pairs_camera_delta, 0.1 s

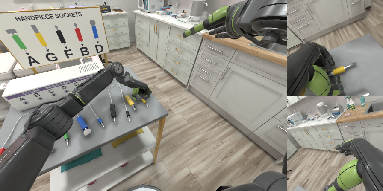R 169 -204 345, -50 -13 86, 79 -49 38, 96, tips 15 -12 123, 21 106 124, 4 106 125, -13 107 122, -28 104 102. L -2 28 619, 15 87 46, -87 34 -37, 11, tips 17 -29 106, 18 -65 107, 6 -43 74, -10 -40 66, -21 -39 60. Base. Camera 1307, 0 -72 -69

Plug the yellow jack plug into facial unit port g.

R: position x=+0 y=+0 z=+0 | L: position x=+0 y=+6 z=+6 rotation rx=+0.0 ry=+0.0 rz=-0.1 grip=+1 thumb thumb_x=+0 thumb_y=+0 thumb_z=+0 index index_x=+0 index_y=+0 index_z=+0 middle middle_x=+0 middle_y=+0 middle_z=+0 ring ring_x=+0 ring_y=+0 ring_z=+0 little little_x=+0 little_y=+1 little_z=+0 | base forward=+0 left=+0 turn_left=+0.0
